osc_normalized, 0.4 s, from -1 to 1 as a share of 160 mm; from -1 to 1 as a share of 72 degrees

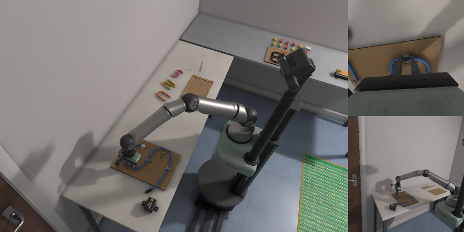R 541 466 38, 0 0 -100, 100 -5 0, 21. Base. Camera 138 1029 1276, 20 -61 -76, -92 -39 7

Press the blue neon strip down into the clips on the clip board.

[0.000, 0.000, -0.041, 0.001, 0.002, 0.135, 0.62, 0.000, 0.000, 0.000]
